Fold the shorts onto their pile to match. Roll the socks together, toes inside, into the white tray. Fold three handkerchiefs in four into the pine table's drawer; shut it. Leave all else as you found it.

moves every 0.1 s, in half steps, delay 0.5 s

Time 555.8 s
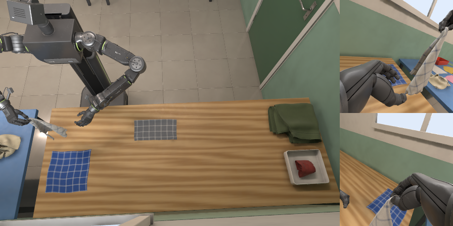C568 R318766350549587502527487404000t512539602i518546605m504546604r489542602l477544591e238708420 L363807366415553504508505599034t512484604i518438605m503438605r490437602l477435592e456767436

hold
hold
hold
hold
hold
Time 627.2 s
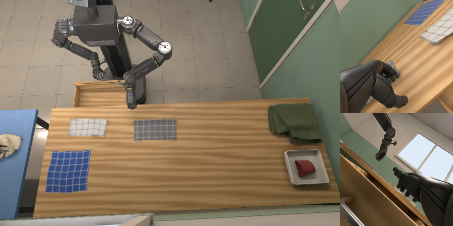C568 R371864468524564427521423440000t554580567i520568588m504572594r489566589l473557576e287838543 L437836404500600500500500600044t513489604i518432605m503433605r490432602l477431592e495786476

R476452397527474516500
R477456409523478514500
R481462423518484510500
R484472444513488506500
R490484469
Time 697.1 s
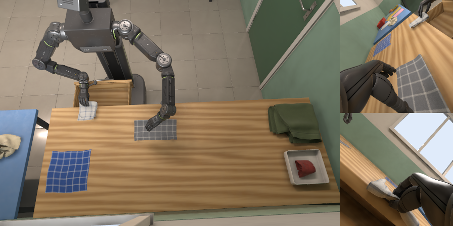C568 R356854412507574434508433426002t513530605i518545606m503544606r489544602l476544592e280815477 L477832366500600500593500538081t512510603i518411604m503410605r489409602l477415587e493774444

Rt501522492i498489496m501493496
hold
hold
hold
hold
hold
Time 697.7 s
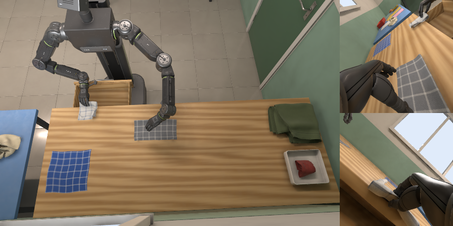C568 R356854412507574434508433426001t513529606i518543606m503541607r489539603l477540592e280815477 L477832366500600500593500538081t512510603i518411604m503410605r489409602l477415587e493774444

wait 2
R499494503
R499490503
R498484504501500502500
R497480502503502501500e497498507
R497478502e498500513
R498476504503502501500e498500515
R498478504e496500509
R497478502
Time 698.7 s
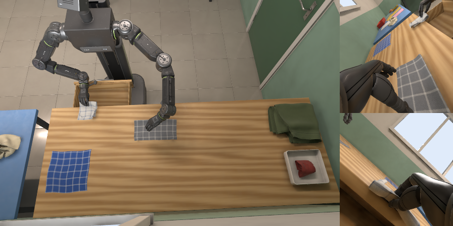C568 R356853412507574434508433426000t512530606i516543606m503541607r489539603l477540592e280814477 L477832366500600500593500538081t512510603i518411604m503410606r489409602l477415587e493774444

R498482501502502499500
R498484501
hold
R499496503500500500500
R499498503
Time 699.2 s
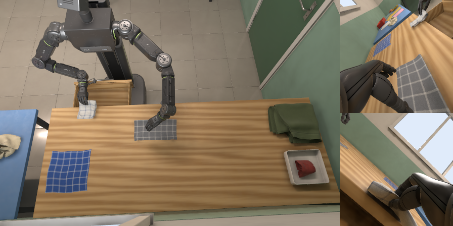C568 R355849412506576435508435425000t512530606i516543606m503541607r489539603l477540592e279814479 L477832366500600500593500538081t512510603i518411604m503410605r489409602l477415587e493774444

hold
hold
hold
hold
hold
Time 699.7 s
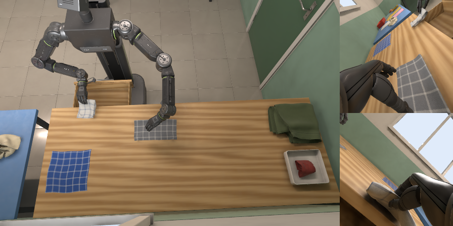C568 R355847412506576436507435424000t512530606i516543606m503541607r489539603l477540592e279814479 L477832366500600500593500538081t512510603i518411604m503410605r489409602l477415587e493774444

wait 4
R494498509503500501500
R488496515e492494517
R481494523506502501500e487490529
R477492528506502501500e484488531
R475492532507502500500
R474494535507502500500
R474496535507502500500e480480524
R474498535507502500500e482482532
R474504537510504501500e482480532
R473508540512504500500e484478527
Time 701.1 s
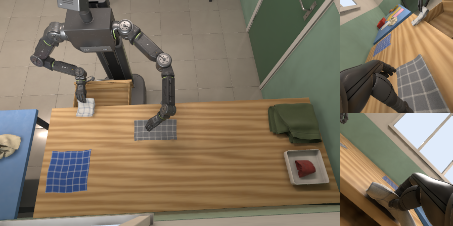C568 R352846416505578438507438422000t512530606i516543606m503541607r489539603l477540592e276811484 L477832366500600500593500538081t512510603i518411604m503410605r489409602l477415587e493774444

R475514539513504502500e486482527
R476520534513504502500e491486531
R480524524512504500500
R482526516510504501500
R487530510510502501500
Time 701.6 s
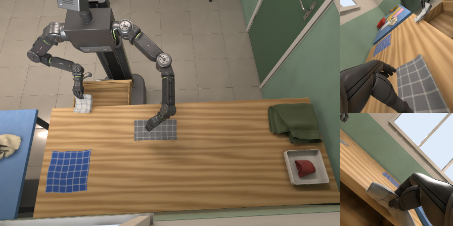C568 R347846422504582442506442419000t512530606i516543606m503541607r489539603l477540592e272808489 L477832366500600500593500538081t512510603i518411604m503410605r489409602l477415587e493774444

R489534505510502501500
R490534504510500501500
R492530502510500501500
hold
R498508501
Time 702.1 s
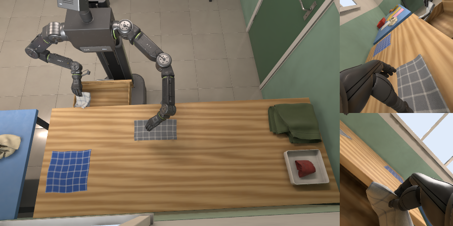C568 R342850429502586450504450414000t512530606i516543606m503541606r489539603l477540592e270805494 L477832366500600500593500538081t512510603i518411604m503410605r489409602l477415587e493774444

hold
hold
hold
hold
hold
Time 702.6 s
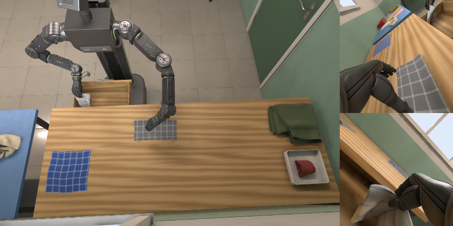C568 R341857429501590456504456410000t512529606i516543606m503541606r489539603l477540592e270805494 L477832366500600500593500538081t512510603i518411604m503410605r489409602l477415587e493774444

hold
hold
hold
hold
hold
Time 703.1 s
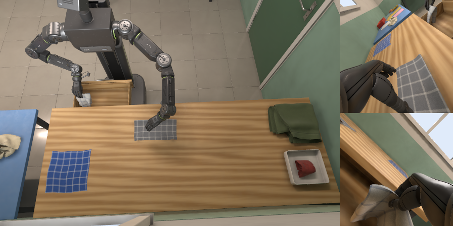C568 R341857429501590456504456410000t512529606i516543606m503541606r489539603l477540592e270805494 L477832366500600500593500538081t512510603i518411604m503410605r489409602l477415587e493774444

hold
hold
hold
hold
hold
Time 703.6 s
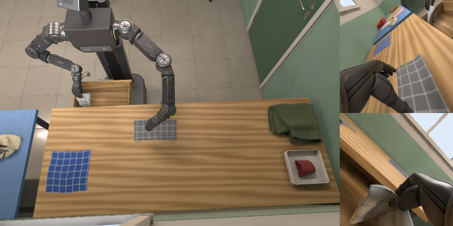C568 R341857429501590456504456410000t512529606i516543606m503541606r489539603l477540592e270805494 L477832366500600500593500538081t512510603i518411604m503410605r489409602l477415587e493774444

hold
hold
hold
R500500493492500498500
R499500484485500498500
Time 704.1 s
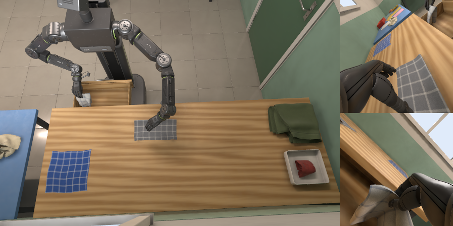C568 R341857429501590456504456410000t512529606i516543606m503541606r489539603l477540592e270805494 L477832366500600500593500538081t512510603i518411604m503410605r489409602l477415587e493774444

R500498474476500499500
R501498467471500499500
R501498467467500499500
R499500472464500499500
R499504484469500500500
R500508496478500499500
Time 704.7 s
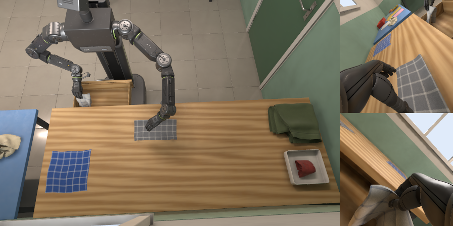C568 R341857427502587450504450414000t512530606i516543606m503541606r489539603l477540592e271806494 L477832366500600500593500538081t512510603i518411604m503410605r489409602l477415587e493774444

R499518503488500500500
R500524507
R500526512502500499500
R499522517509500499500
R498516527513500502500
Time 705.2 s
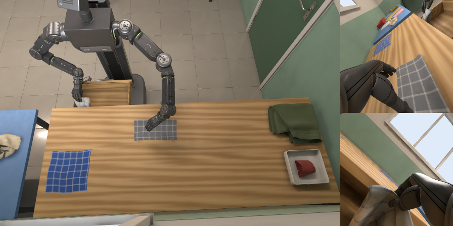C568 R341857421502574433503433426000t512530606i516543606m503541606r489539603l477540592e274809494 L477832366500600500593500538081t512510603i518411604m503410605r489409602l477415587e493774444

R498512534515500502500
R498512539517500501500
R498512539516500499500
R497516530519500500500e490492499
R498520520522500501500
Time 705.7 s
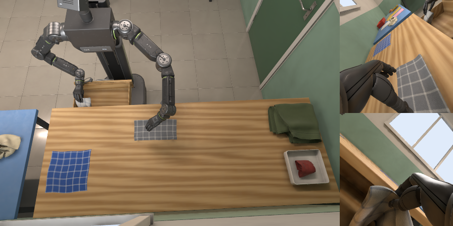C568 R341861423503574432503432426000t512530606i516543606m503541606r489539603l477540592e276811496 L477832366500600500593500538081t512510603i518411604m503410606r489409602l477415587e493774444

R499524510523500500500
R500528507524500501500
R500528504522500501500
R499524503519500500500
R499516503513500499500
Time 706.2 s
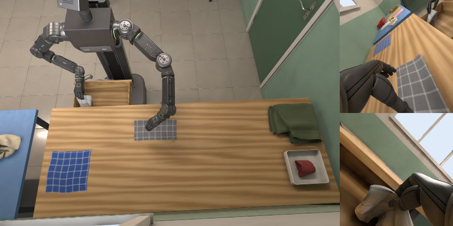C568 R341865430502582442504442419000t512530606i516543606m503541606r489539603l477540592e275809498 L477832366500600500593500538081t512510603i518411604m503410606r489409602l477415587e493774444

hold
hold
hold
hold
hold
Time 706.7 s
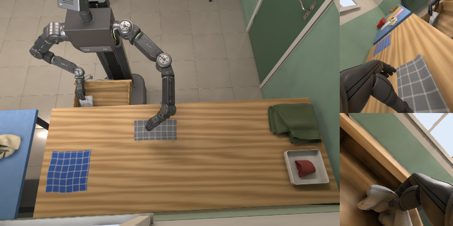C568 R341871431502590457504456410000t512529606i516543606m503541606r489539603l477540592e274810496 L477832366500600500593500538081t512510603i518411604m503410606r489409602l477415587e493774444

hold
R500502504506500501500
R499506510513500502500
R498510513517500501500
R498512515522500501500
R498514515523500500500
R498516515526500500500
R499518514524500501500
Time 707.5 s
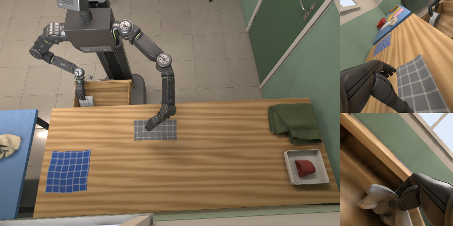C568 R341872432501592460504460408000t512529606i516543606m503541606r489539603l477540592e274809496 L477832366500600500593500538081t512510603i518411604m503410606r489409602l477415587e493774444

R499518514522500501500
R500520512519500500500
R500520512519500500500
R498520508517500501500
R500516507514500501500
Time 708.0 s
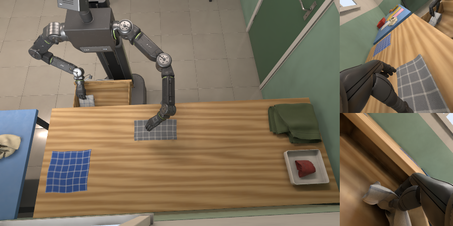C568 R340875435501597475504475403000t512529606i516543606m503541606r489539603l477540592e273809495 L477832366500600500593500538081t512510603i518411604m503410606r489409602l477415587e493774444

R499510506
hold
hold
hold
hold
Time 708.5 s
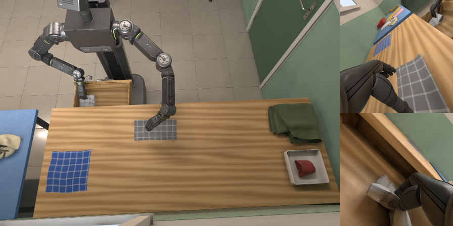C568 R340880438500599489504489401000t512529606i516543606m503541606r489539603l477540592e274809492 L477832366500600500593500538081t512510603i518411604m503410605r489409602l477415587e493774444

R498504501
R498510501
R500512500
R501512502
Rt501517494i501493497m500497497r500502500l499503500
Rt501511497i501497499m500500498r500504500l500504500
R498500501t500500499i501506500m500509500r500509500l499512501
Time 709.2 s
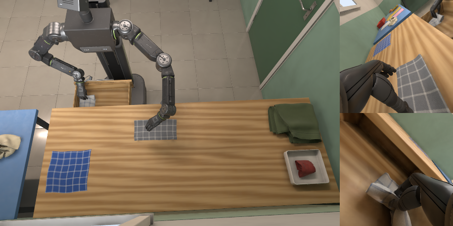C568 R340881438500600491504491401000t512529606i516543606m503541606r489539603l477540592e274809492 L477832366500600500593500538081t512510603i518411604m503410605r489409602l477415587e493774444

R498500501503500501500t500505498i500503500m501503499r500505500l500505500
Rt500499498i500508499m501508499r500507500l500507500
Rt500500499i500503499m500501499r500503500l501501500
R500498500t500494500i500507499m500507500r500507500l500506500
Rt500496500i500503500m500503500r500504500l500504500
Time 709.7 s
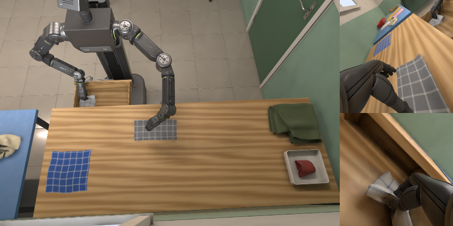C568 R340882438500600491504491401001t513529606i518543606m503542606r489541602l477543591e275810492 L477832366500600500593500538081t512510603i518411604m503410605r489409602l477415587e493774444

Rt500491501i500508501m500508501r500509500l500509500
Rt500496500i500503500m500503500r500503500l500504500
R498498501t500492500i500507500m500507500r500508500l500508500
Rt500498500i500501500m500501500r500502500l500502500
R498498501502500499500t500494500i500506500m500507500r500507500l500507500
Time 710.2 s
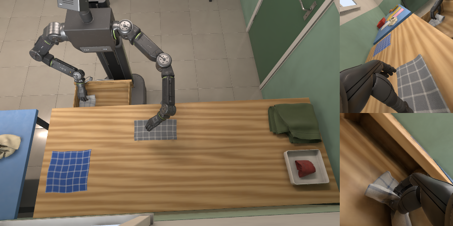C568 R340882438500600492504492400009t513529604i518551605m503550605r489550602l477551592e275810492 L477832366500600500593500538081t512510603i518411604m503410605r489409602l477415587e493774444

Rt500498500i500502500m500502500r500502500l500502500
R500498500t500493500i500508500m500508500r500507500l500507500
Rt500498500i500502500m500502500r500501500l500501500
R500498500501500502500t500493500i500507500m500507500r500506500l501506500
R500498500503500501500t500498500i500501500m500501500r500502500l501502500
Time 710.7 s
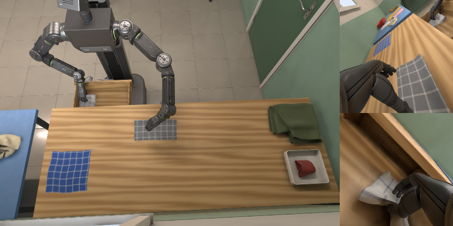C568 R340882438500600492504492400025t512521604i518558605m503558605r489559602l476560592e274810492 L477832366500600500593500538081t512510603i518411604m503410606r489409602l477415587e493774444

Rt500493500i500507500m500507500r500507500l500507500
R500496500t500498500i500502500m500501500r500502500l500502500
R499496498t500493500i500507500m500507500r500507500l500506500
R499496498502500499500t500498500i500501500m500501500r500501500l500501500
R499496498t500493500i500506500m500507500r500507500l500506499
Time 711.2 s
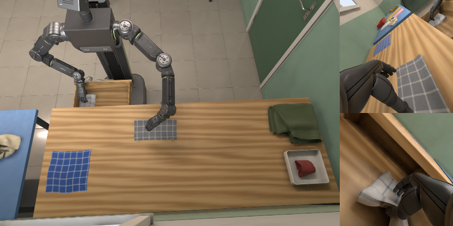C568 R340882438500600494504494400039t512514604i518565605m503566605r489566603l477567592e274810492 L477832366500600500593500538081t512510603i518411604m503410605r489409602l477415587e493774444

R500494500503500501500t500498500i500501500m500501500r500501500l500501500
R499490498t500493500i500507500m500507500r500507500l500506498
R501484497503498501500t500490500i500510500m500510500r500510499l500508497
R501468494i500510500e488486484
R500452493500496500500
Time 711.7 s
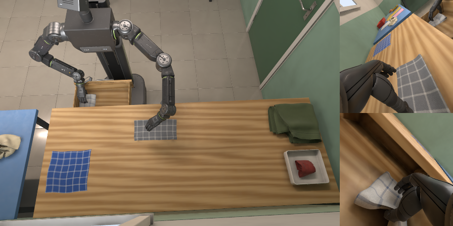C568 R340881437500600495504495400049t512509604i518570605m503570605r489571603l477573592e274810491 L477832366500600500593500538081t512510603i518411604m503410605r489409602l477415587e493774444

R501440490500494500500
R503436489500494500500t501500500i500499500m500499500r500499500l500501500
R506436487497494499500m500499500
R508440486497494499500t500502500i500498500m500498500l500499500
R508448486497494499500t500505501i500498501m500499500r500499500l500498501
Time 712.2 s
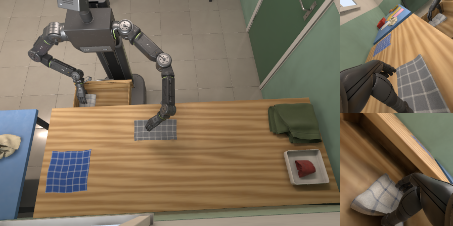C568 R340878437500600496505496400072t512497605i518582605m503582605r489582602l477582589e273809490 L477832366500600500593500538081t512510603i518411604m503410605r489409602l477415587e493774444

R506456487t500501500i499500500m501500500l500501500
R504470491497496499500i500499500m500499500l500499501
Rl501500500
hold
R498498501500500500500i500501500
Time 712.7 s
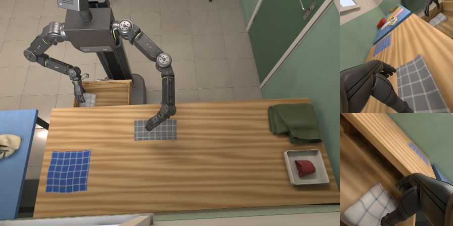C568 R342864433500600495510495401070t513498605i518581606m503581605r489582602l477582589e270804486 L477832366500600500593500538081t512510603i518411604m503410605r489409602l477415587e493774444

R499500503
Rm500501500l499500500
R497512507
R488534515500502500500
R482556520503502501500
R480568524503504501500
R484566519503502501500e505508509
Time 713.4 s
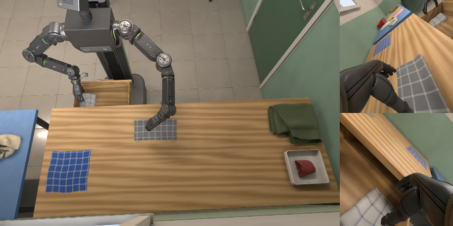C568 R342860432501600494511494401070t513498605i518581606m503580605r489582602l477582589e269803485 L477832366500600500593500538081t512510603i518411604m503410606r489409602l477415587e493774444

R491554512
R497542507
R499534503
R499530503
R498528501
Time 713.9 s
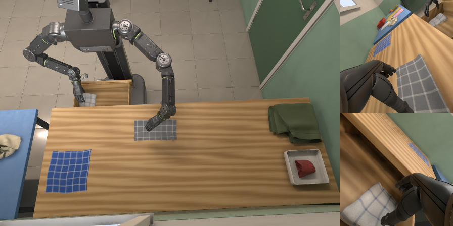C568 R340868434500600496510496401071t513498605i518581606m503581605r489582602l476582589e269804487 L477832366500600500593500538081t512510603i518411604m503410605r489409602l477415587e493774444

R499526503
R499524503
R499522503
R498520501
R498518501
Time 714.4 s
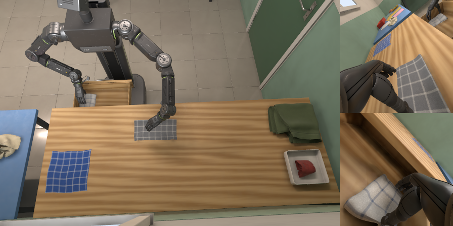C568 R339878436500600496510496401071t513498605i518581606m503581605r489582602l476582589e271806488 L477832366500600500593500538081t512510603i518411604m503410605r489409602l477415587e493774444

R499516503
R501512502
R499510503
R498506501
R498504501
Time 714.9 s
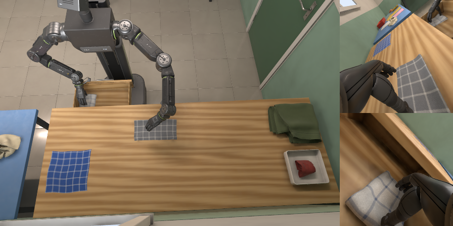C568 R339883436500600496510496401071t513498605i518581606m503581605r489582602l476582589e273809489 L477832366500600500593500538081t512510603i518411604m503410605r489409602l477415587e493774444

hold
hold
hold
hold
R501492502
